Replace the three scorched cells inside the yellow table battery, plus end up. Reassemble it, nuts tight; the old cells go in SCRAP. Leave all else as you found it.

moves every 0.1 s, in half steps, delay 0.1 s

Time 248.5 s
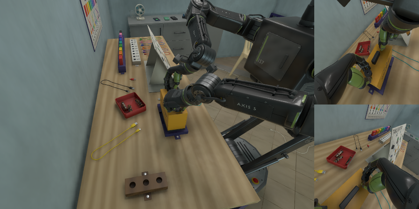C542 R513607397475596486449500586018t515530624i524562625m506564624r490543556l478542551e545539455 L518608364515596525585500447018t515469623i524437625m506435624r490457556l478459551e588548290

R502498502500494500500t499499500i501501500m501501500 L502498502500498500500t500501500i500499500m500499500
R500498504498470500500t499497500i500503500m501503500 L502498500500492500500t500503500i500497500m500498500
R500500504498444500500t500496500i500505500m500505500 L502498500500484500500t500504500i500496500m500496500
R499498506498418500500t500495500i499506500m500506500r500498503l500499501e512488585 L502498502500472500500
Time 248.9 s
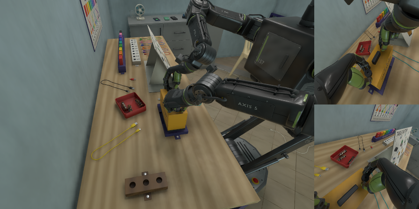C542 R513607397477596482437500577024t514527624i524565625m507567625r490543556l478542551e546539457 L518608363515596526587500451023t515472624i524434625m506433624r490457556l478459551e588547289

R497498506496398502500m500506501r500498506l501498505 L504496502500462500500
R497498506496398502500m500505501r500498506l500498504e524506610 L506498501498454498500t500502500i500498500m500501500e503466508
R498498504496406502500r500500503l500499506 L506498503498448498500m500500501r500502504l500500503e498490504
R498498502498412502500r500500502l500499504 L504498502500440500500t500502500r500501503l500501503
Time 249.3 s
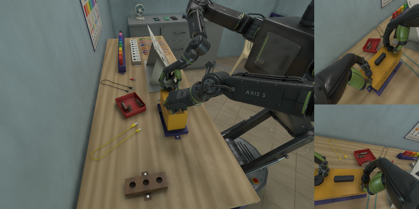C542 R513607398495596472402500518033t514523624i524570625m507572625r490540562l478540555e549538478 L519608363507596528598499478028t515475624i524431625m506431624r490457556l478459551e589541290

R498500500498418500500r500500502l501499503e523504554 L504498500502432502500r500502507l501502506
R498500498498424500500l501500501e519490534 L504498502502424502500m500499500
R498498498496432500500m500501501r500500502l500500501 L504498502500418500500r500501504l500501504
R498498498496440500500r500500502l500500501 L504498502500414498500t500501501r500500502l500500502
